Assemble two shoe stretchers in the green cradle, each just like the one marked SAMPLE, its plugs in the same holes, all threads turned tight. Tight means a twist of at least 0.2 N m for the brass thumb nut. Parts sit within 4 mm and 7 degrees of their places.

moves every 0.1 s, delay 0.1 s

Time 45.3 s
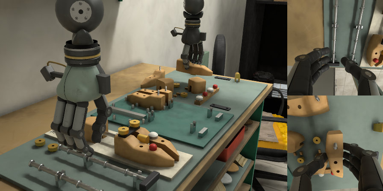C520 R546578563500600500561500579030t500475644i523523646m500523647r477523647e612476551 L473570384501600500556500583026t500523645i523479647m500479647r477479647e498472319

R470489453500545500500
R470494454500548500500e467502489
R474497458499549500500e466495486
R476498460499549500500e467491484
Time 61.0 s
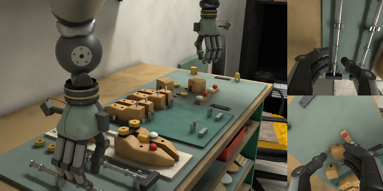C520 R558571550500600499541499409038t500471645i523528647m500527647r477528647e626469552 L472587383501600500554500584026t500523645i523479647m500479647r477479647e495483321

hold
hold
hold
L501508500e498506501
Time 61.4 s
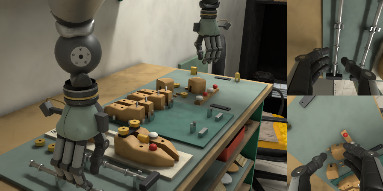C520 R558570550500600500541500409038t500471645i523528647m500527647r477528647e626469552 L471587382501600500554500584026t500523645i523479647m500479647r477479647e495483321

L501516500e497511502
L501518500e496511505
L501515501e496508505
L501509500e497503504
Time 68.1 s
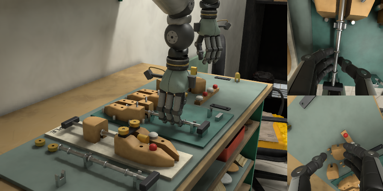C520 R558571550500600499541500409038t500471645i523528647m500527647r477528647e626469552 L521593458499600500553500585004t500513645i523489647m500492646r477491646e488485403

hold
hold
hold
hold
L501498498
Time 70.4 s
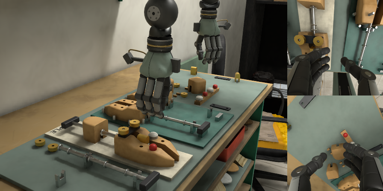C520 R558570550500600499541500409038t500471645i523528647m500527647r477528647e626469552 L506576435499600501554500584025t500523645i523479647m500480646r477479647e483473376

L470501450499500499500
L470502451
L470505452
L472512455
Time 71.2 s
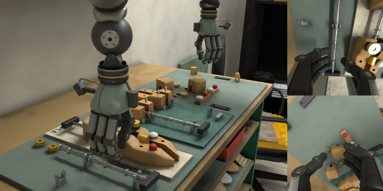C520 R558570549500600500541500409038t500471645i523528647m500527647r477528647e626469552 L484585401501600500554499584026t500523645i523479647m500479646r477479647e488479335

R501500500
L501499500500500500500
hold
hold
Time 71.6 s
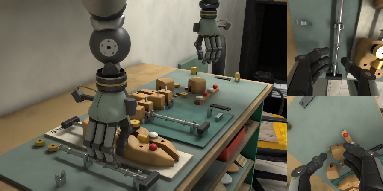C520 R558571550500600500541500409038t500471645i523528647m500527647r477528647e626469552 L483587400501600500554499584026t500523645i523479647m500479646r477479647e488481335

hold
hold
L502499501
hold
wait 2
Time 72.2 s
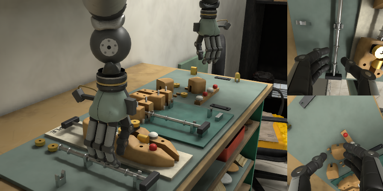C520 R558571550500600500541500409038t500471645i523528647m500527647r477528647e626469552 L483587401501600500554499584026t500523645i523479647m500479646r477479647e488481335

L501508500
L501516500
L500518500e498517502
L500516499e498514503
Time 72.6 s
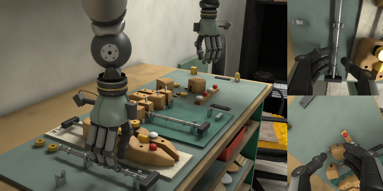C520 R558570550500600500541500409038t500471645i523528647m500527647r477528647e626469552 L483591401501600500554499584026t500523645i523479647m500479646r477479647e487482336

L501509499e499509501
Le499502501
hold
hold
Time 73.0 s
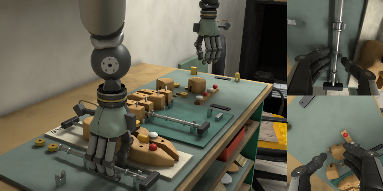C520 R558571550500600499541500409038t500471645i523528647m500527647r477528647e626470552 L483595401501600500554499584026t500523645i523479647m500479646r477479647e487487336

L501501499
hold
Lt500496500i500504500m500503500r500504500
Lt500495500i500506500m500505500r500506500
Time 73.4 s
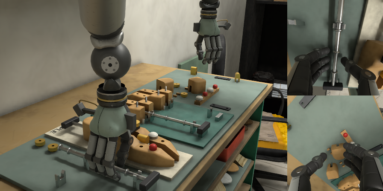C520 R558571550500600500541500409038t500471645i523528647m500527647r477528647e626469552 L483595401501600500554499584026t500523645i523479647m500479646r477479647e487486336

Lt500495500
Lt500495500i500506500m500505500r500506500
Lt500495500i500506500m500505500r500506500
Lt500495500i500506500m500505500r500506500
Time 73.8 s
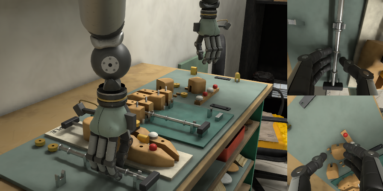C520 R558570550500600500541500409038t500471645i523528647m500527647r477528647e626469552 L483595401501600500554499584016t500518645i523484647m500484646r477485647e487486336

Lt500495500i500501500m500505500r500506500
Lt500499500m500505500r500506500
Li500500499m500505500r500501499
Lm500505500r500501499
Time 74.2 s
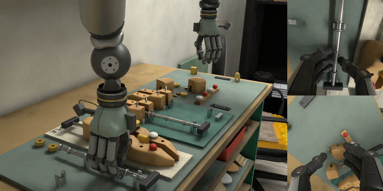C520 R558570550500600500541500409038t500471645i523528647m500527647r477528647e626469552 L483595401501600500554499584008t500515646i523486647m500489647r477490648e487486336

Lt500494498i500504499m500501499r500504498
Lt500486494i500508497m500504497r500509497
Lt500480491i500511497m500508496r500512496
Lt500480490i500511496m500509496r500512495
L501491499
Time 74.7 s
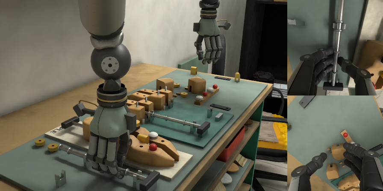C520 R558571550500600500541500409038t500471645i523528647m500527647r477528647e626469552 L483595401501600500554499584005t500513645i523488647m500491646r477491647e487487336

L501478500
L505464505
L511452515t500482491e499478507
L519453528e494476522
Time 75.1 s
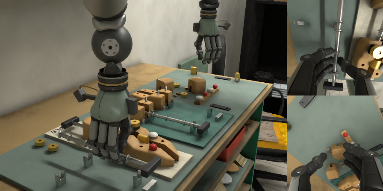C520 R558570550500600500541500409038t500471645i523528647m500527647r477528647e626469552 L484585402501600500554499584004t500513645i523488647m500491646r477491647e488483335

L527464542e489477540
L533478551e488475557
L535488554e490479563
L535494553e494488564
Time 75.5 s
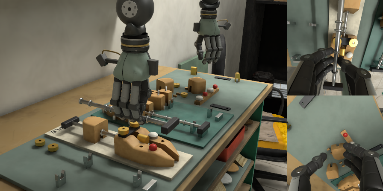C520 R558570550500600500541500409038t500471645i523528647m500527647r477528647e626469552 L496572421500600500554500584004t500513645i523488647m500491646r477491647e484473350

L536498553e498496565
L536499553e503499566
L536498554e508501565
L536498554e513502563
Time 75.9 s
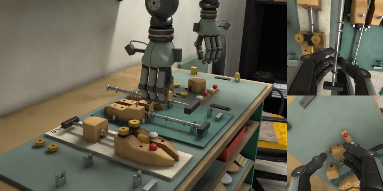C520 R558571550500600500541500409038t500471645i523528647m500527647r477528647e626469552 L511571444501600499554500584004t500513645i523488647m500491646r477491647e484470378

L536498554e518503561
L535499553501501500500e522503558
L535501551e529494556
L533505549e533496553
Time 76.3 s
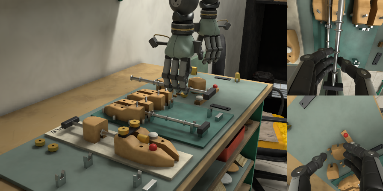C520 R558571550500600499541500409038t500471645i523528647m500527647r477528647e626469552 L527572468501600499555500584004t500513645i523488647m500491646r477491647e492470406

L530512546e532508548
L522520532
L510526514
L501523501
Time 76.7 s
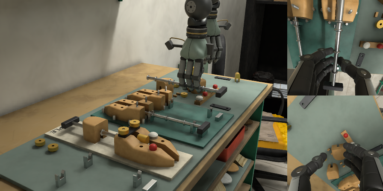C520 R558571550500600499541500409038t500471645i523528647m500527647r477528647e626469552 L538579485501600499555500584004t500513645i523488647m500491646r477491647e505472426

hold
L499500497
hold
hold
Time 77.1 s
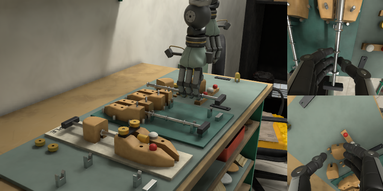C520 R558571550500600500541500409038t500471645i523528647m500527647r477528647e626469552 L538583485501600500555500584004t500513645i523488647m500491646r477491647e505477427

hold
hold
L499499497
hold
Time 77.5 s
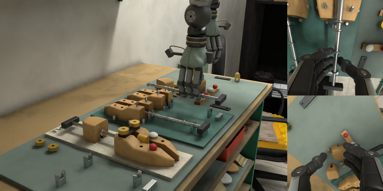C520 R558571550500600499541500409038t500471645i523528647m500527647r477528647e626469552 L538583485501600500555500584004t500513645i523488647m500491646r477491647e505477427

hold
hold
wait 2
L500499497500500501500
L500500497
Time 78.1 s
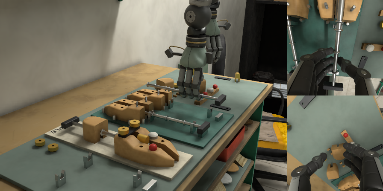C520 R558571550500600499541500409038t500471645i523528647m500527647r477528647e626469552 L538583485501600500555500584004t500513645i523488647m500491646r477491647e505477427

L501502497
L501504498
L500504498
L500504499
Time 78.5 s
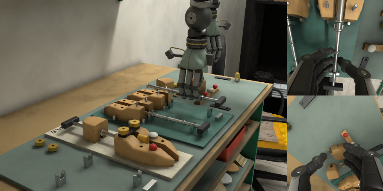C520 R558571550500600499541500409038t500471645i523528647m500527647r477528647e626469552 L538585484500600500555500584004t500513645i523488647m500491646r477491647e505477427

L501504499
L501504498
L501504498
L500504499
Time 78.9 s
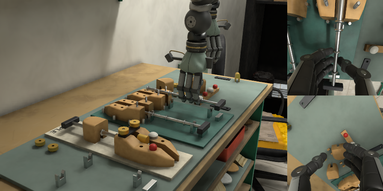C520 R558571550500600499541500409038t500471645i523528647m500527647r477528647e626469552 L538587484500600500555500584004t500513645i523488647m500491646r477491647e505479428

L500504499
L500504498
L501504498
L501504498
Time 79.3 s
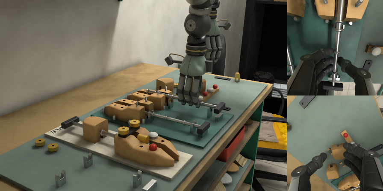C520 R558571550500600499541500409038t500471645i523528647m500527647r477528647e626469552 L538590484500600500555500584004t500513645i523488647m500491646r477491647e505481428

L500504498
L500504498
L500504499t500483492i500511495m500510496
L500503499
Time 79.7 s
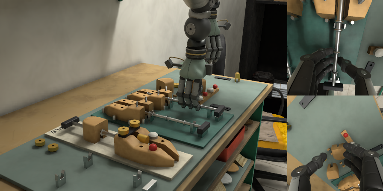C520 R558571550500600499541500409038t500471645i523528647m500527647r477528647e626469552 L538592484500600500555500584004t500513645i523488647m500491646r477491647e505482428

hold
hold
L500499498
hold
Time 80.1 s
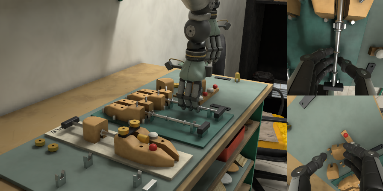C520 R558571550500600499541500409038t500471645i523528647m500527647r477528647e626469552 L538593484500600500555500584004t500513645i523488647m500491646r477492647e506483429

hold
R499499497t500497500i500503500m500503500r500502500 Lt500491496i500506498m500505498r500506498
R498499496500499500500t500493500i500506500m500507500r500506500 L500498498t500499500i500500501m500500501r500500501
R498499496t500490500i500509500m500510500r500509500 L500497498t500501500i500499500m500499500r500499500
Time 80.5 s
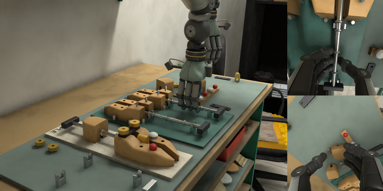C520 R558571550500600499541500409040t500470645i523529647m500528647r477529647e626469552 L538593484500600500555500584005t500514645i523488647m500491646r477491647e506483429

R498498496t500488500i500511500m500511500r500511500 L500494498500499500500
R497498495t500490500i500510500m500509500r500510500 L500484498500495500500t500500499i500499499m500499499r500499499
R497499494t500493500 L499471497501489500500t500500499m500498499r500499499
R497499494500499499500 L493457492501477500500t500504500i500495500m500494500r500494500
